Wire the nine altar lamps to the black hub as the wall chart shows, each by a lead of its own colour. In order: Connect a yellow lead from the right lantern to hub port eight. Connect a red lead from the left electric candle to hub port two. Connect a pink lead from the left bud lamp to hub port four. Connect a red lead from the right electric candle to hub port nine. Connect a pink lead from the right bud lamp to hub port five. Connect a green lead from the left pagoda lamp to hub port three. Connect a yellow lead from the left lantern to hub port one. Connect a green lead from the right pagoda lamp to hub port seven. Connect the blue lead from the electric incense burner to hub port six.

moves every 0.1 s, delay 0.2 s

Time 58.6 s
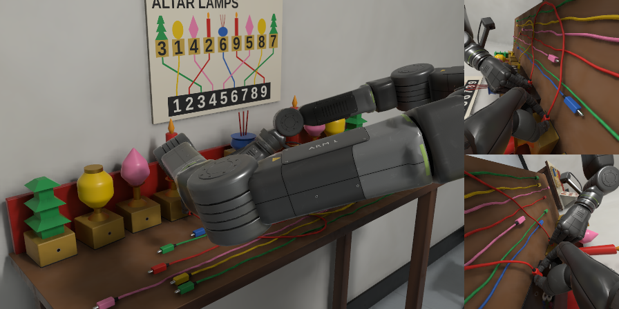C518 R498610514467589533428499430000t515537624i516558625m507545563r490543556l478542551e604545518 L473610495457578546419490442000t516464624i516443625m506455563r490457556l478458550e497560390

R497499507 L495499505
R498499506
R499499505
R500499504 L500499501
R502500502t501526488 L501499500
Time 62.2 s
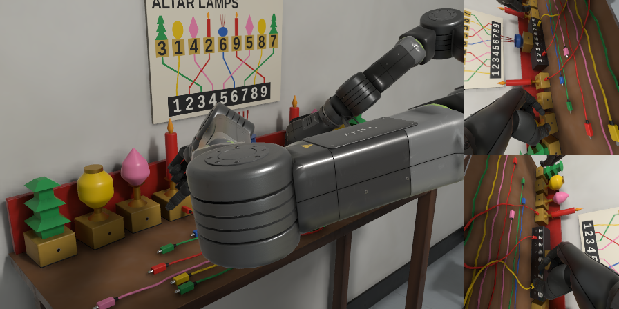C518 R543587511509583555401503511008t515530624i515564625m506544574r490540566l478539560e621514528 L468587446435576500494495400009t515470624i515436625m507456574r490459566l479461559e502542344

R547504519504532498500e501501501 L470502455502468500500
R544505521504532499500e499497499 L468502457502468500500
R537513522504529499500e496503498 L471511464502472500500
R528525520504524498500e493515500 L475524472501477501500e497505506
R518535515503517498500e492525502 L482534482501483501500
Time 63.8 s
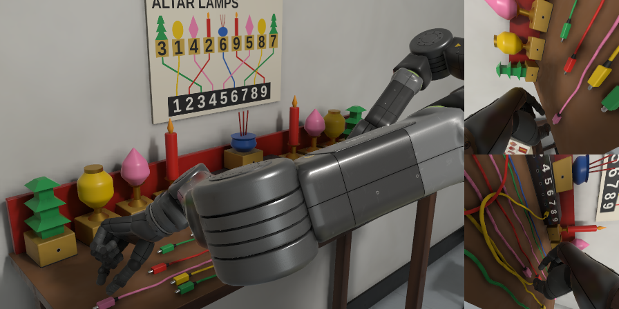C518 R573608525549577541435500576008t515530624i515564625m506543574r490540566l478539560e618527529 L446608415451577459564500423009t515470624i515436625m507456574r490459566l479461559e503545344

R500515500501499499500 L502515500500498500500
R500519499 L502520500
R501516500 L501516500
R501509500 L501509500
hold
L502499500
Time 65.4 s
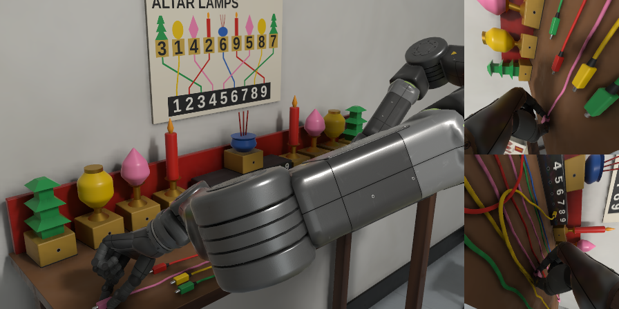C518 R573615525549576542435500576001t514534625i516558626m506543574r490540566l478539560e615532528 L446615415451577458566500425002t515466625i516442627m506456574r490460566l478461559e502548346

Rm500500497r500500497 Lt502483494i503516493
Rm500500497r500500497l501501497 Lt501489497i502509497m500500497r500500497l501500497
Rm500500497 Lt501491498m500500497r500500497
Rm500500497r500500497 Lt501489497i501510496m500500497r500500497l500500498
Rm500500497r500501497l500500498 Lt502487496i502513495m500500497r500500497l500500498
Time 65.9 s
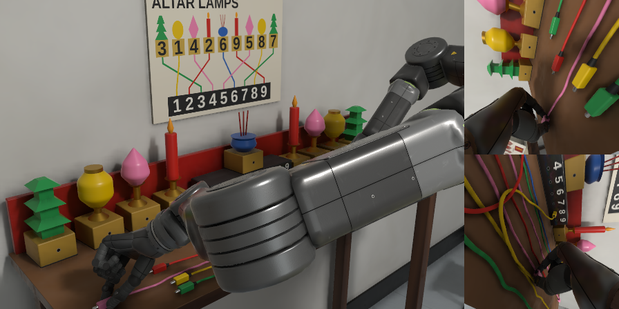C518 R573615525549576542435500576000t513536624i516557626m506544569r490540561l479540555e615532528 L446615415451576458566500425001t515465624i516443626m506456570r490460562l479460556e502548346

Lt502485495i502514494m500500497r500500497l500499498
Rm500500497r500501497l500500498 Lt501487496i502512496m500500497l500499498
R502498500t504523491i504478491m500500497l500501498 L501497500t502483494i503516494m500500497r500499498l500499498
R502489499t504525490i504476489r500501498 L502488499i503517493m500500497r500499498l500499498
R503476498i505476489m500501498e504482502 L503475498t503480492i504520491
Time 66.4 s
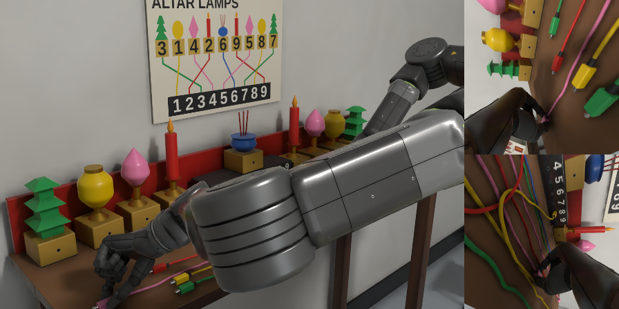C518 R573615525549576542434500576000t513536624i516557626m507544565r490541557l479540552e616532528 L446615415452577458566500425000t515465624i516443626m507456566r490460559l479459553e502548346

R505458495t505525490m500501498r499501499l500501499e508471503 L506457495t502488496i502513495m500499498r500499498l500499498
R509446491t506525490r499501499e509464501 L511445490t502490497i502510497m500499498
R512435485e514458501 L519434485500501500500t501489496i502511496r500499499
R514430479500499500500 L526429480500502500500t501486495i502514494r499498500
R514426474500497500500e513449492 L533424478499503500500t501484494i502517493
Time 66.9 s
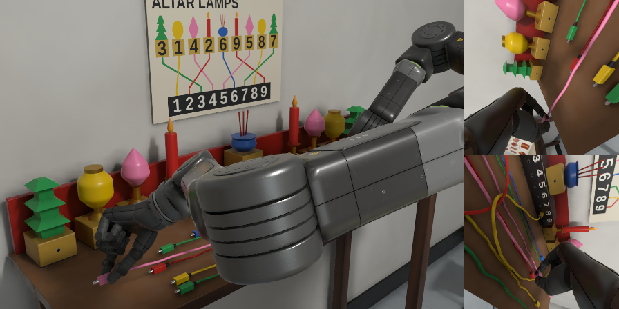C518 R575596522549576542434500575000t512537624i516557626m507545563r490542556l478542551e620519529 L449596412451577458565500424001t516465624i516443626m507455563r490459556l478458551e505541339

R512433470500494499500e509453488 L538431480498505500500t502481493i503519492r499498500
R496452472500485499500e502465486 L538452500497514500500t502479492i504520491
R477475475500476499500e495481489 L534475521495523500500t502477491i504523490
R464493481500469499500e493492493 L529493538494531500500
R460499486500467500500e497499498 L523499543493533500500
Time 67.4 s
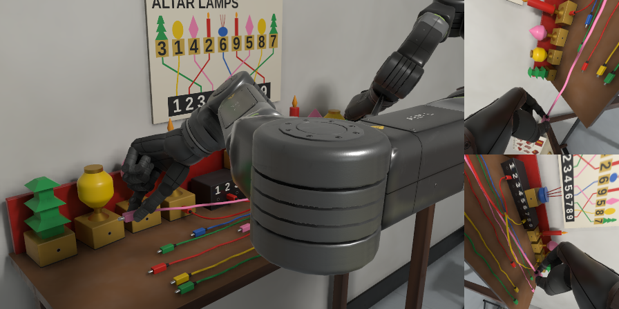C518 R575570509540576551422500562000t512537624i516557626m507545563r490542556l478542551e623501524 L465570409444575465551498414000t515464624i516443625m507455562r489457556l478458550e513532327

R461501490499466500500e505500503 L519500544494534500500
R462501492499465500500 L517500543494534500500
R462501494500465501500 L515500543494534500500t505478491i502523489
R461502496500465501500 L514500543494534500500
R460502499499465501500e515510511 L510501544494533500500
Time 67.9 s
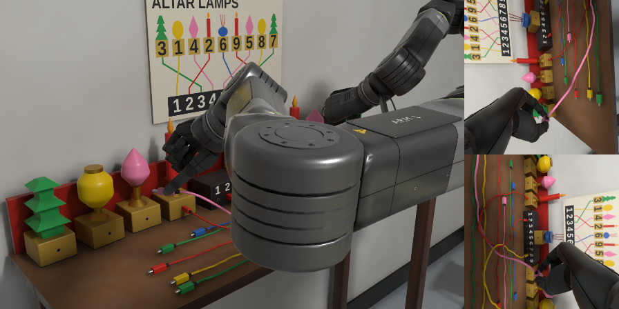C518 R555570504508576564401501512000t511537624i516557626m507545563r490542556l478542551e624501525 L474570430432572492499488401000t514464624i518443626m507455562r489457556l478458550e508535333

R459502502499465501500e515508510 L507501545494533500500
R458503507499465501500 L501503548494533501500
R456507513499466500500 L495505550495533501500
R457521522499470501500 L483520551495529500500
R460536528499476501500 L474535550496524500500e484518550
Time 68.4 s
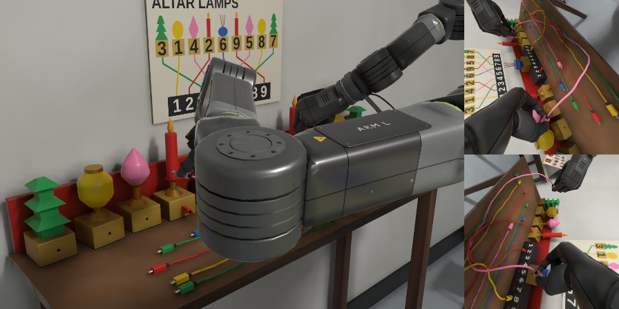C518 R534571505474577559409501458000t511537624i516557626m507545563r490542556l478542551e629505529 L476571453435573521449478417000t515464624i517443626m507455562r489457556l478458550e500540349

R467548528500483501500 L471548544497516500500t506477491e489520546
R473550525500488501500 L473550536499511501500
R481547519500493501500 L479546527499506501500
R486540516500495501500 L483539521500504502500
R491531512 L487529516500503502500
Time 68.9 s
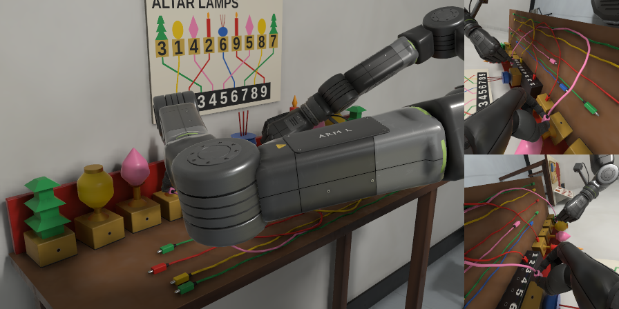C518 R518591517459577549424500435000t511537624i516557626m507545563r490542556l478542551e622517529 L464592473443575534429475435000t517464624i517444626m507455562r489457556l478458550e495550370

R494522510500498501500 L490521511500502501500
R497512505 L495511506t502480492i503519492
R499504502 L498504502t501488496i501512496r500500499
Lt501490497i501510497
Li500510496
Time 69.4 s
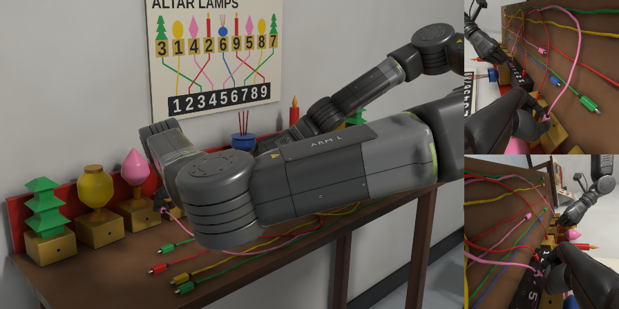C518 R514601521456576548426500433000t511537624i516557626m507545563r490542556l478542551e618524529 L459602479443574536427475437000t517464624i518443626m507455562r489457556l478458550e495554377

hold
Li501511496
hold
hold
hold
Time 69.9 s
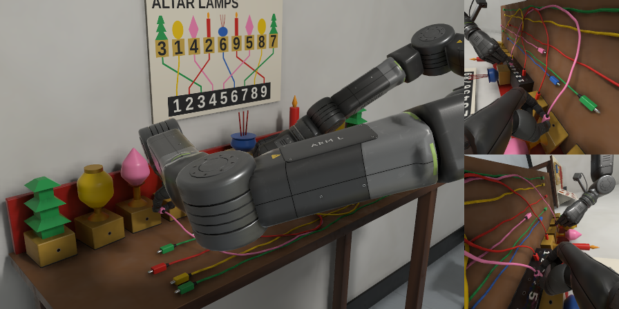C518 R514601521456576548426500433000t511537624i516557626m507545563r490542556l478542551e618524529 L459602479443574536427474437001t517465624i516443626m507455562r490457556l478458550e495554377

R500506499499505499500 L500504499499503500500
R499514499498510499500 L498511498498506499500
R498520499498511498500 L495517498498507499500
R498519501499509499500 L494517500499505499500t500490497
R496514503 L493513502
R496510505 L494509504500501500500
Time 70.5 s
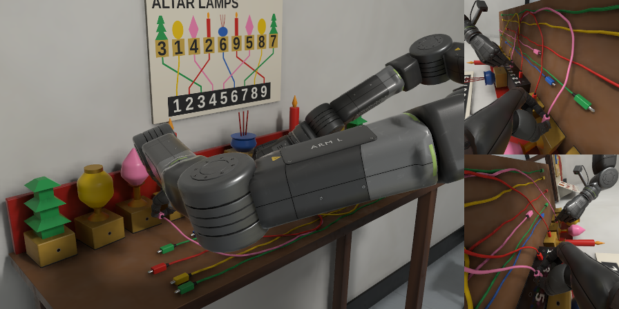C518 R514607520463578550419500441000t511537624i516557626m507545563r490542556l478542551e617533529 L458607478446575538423474442001t517465624i516443626m507455562r490457556l478458550e496557379

R497504504 L496504503
hold
L501498500
hold
hold
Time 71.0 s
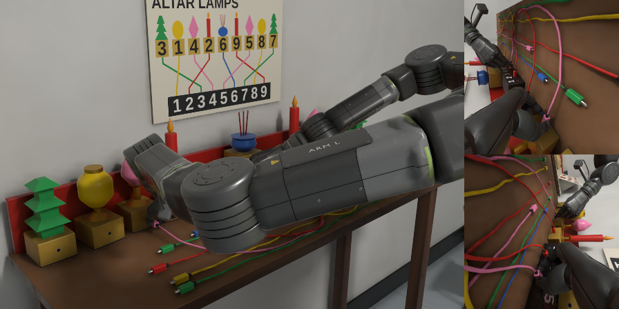C518 R512611522465578551418500443000t511537624i516557626m507545563r490542556l478542551e616536528 L455610479447575539422474443001t517465624i516443626m507455562r490457556l478458550e496558382

R501499502 L500499501
R500499503 L499499502
R500499503 L499498503
R499499502 L499498503
R499498502 L499498502t499490497
R499498502 L499498502
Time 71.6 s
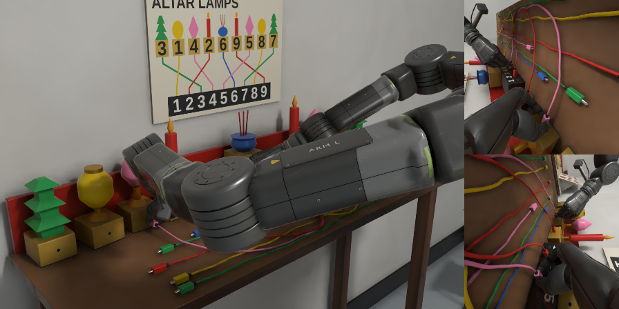C518 R512611523465578551418500443000t511537624i516557626m507545563r490542556l478542551e615536528 L455610480447575539422474443001t517465624i516443626m507455562r490457556l478458550e496558383

hold
Lt500489496i502512495
Lt500486495i503515494
Lt500484494i503517493
Lt500482493i503519493
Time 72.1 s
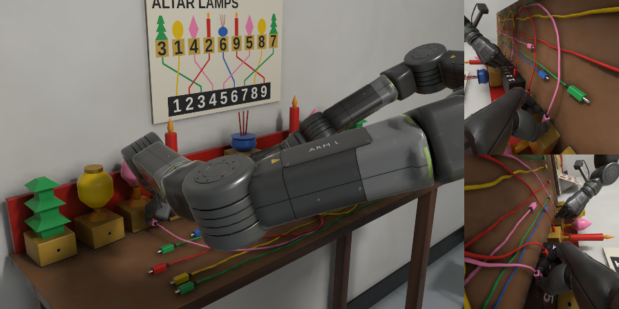C518 R511611523465578551418500443000t511537624i516557626m507545563r490542556l478542551e615535527 L454610481447575539422474443001t516465624i516443625m507455562r490457556l478458550e496558384

Rt508529487i505473486r500501500 Lt501475489i504525488l500500501
R500499502t509530486i506472485 L500499501t502473488i506528487
R500499503 L499499502t502473488i506529486
R500499503t508531486i505472486 L499499503t502476490i505526488
R499500504 L498499503t502473488i506529486
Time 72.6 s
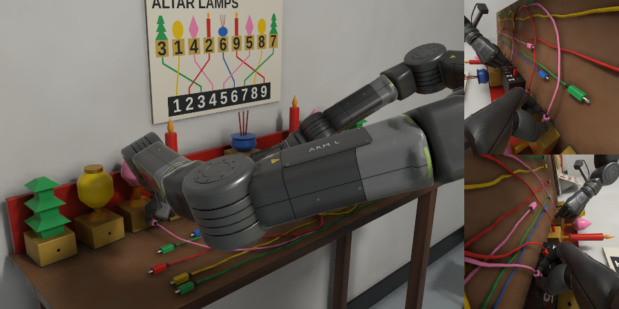C518 R511611523465578551418500443000t512537624i517556625m507545563r490543556l478542551e615535527 L454610481447576539422474443000t516464624i516443626m507455562r490457556l478458551e496558384

R499500505 L498499504
R498500506 L497499504
R497499506 L497499505
R496500507 L496499506
R496500508 L496499506
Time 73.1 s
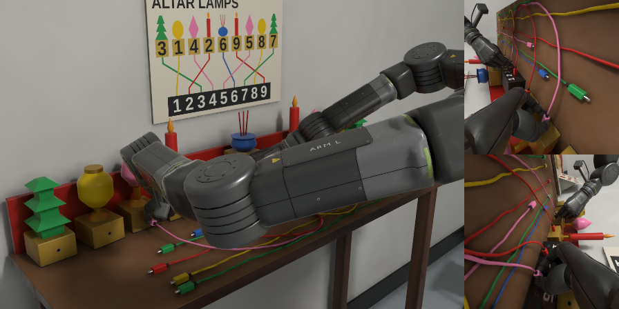C518 R510611524464578551418500443000t512537624i516557625m507545563r490543556l478542551e614534527 L454610481447576539422474444000t516464624i516443626m507455562r490457556l478458551e497559386

R497500507 L496499505
hold
R499500506 L498499503
R500501504 L499499502
R502500502 L500499500
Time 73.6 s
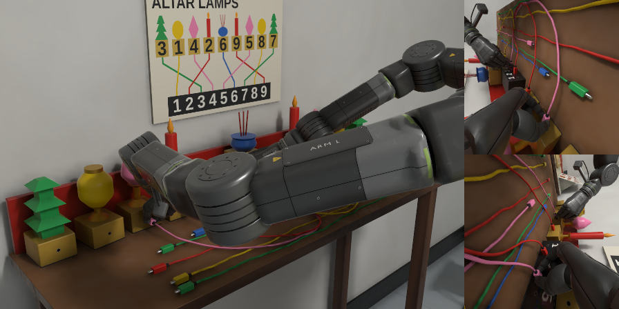C518 R509610525464578551418500443000t513537624i516557625m507545563r490543556l478542551e613534526 L453610482447576539422474444000t517464624i516443626m507455562r490457556l478458551e497559388

R503500500 L502498499
R503500499 L502498498
hold
L502498499
Lt500480492i504522490l501500500
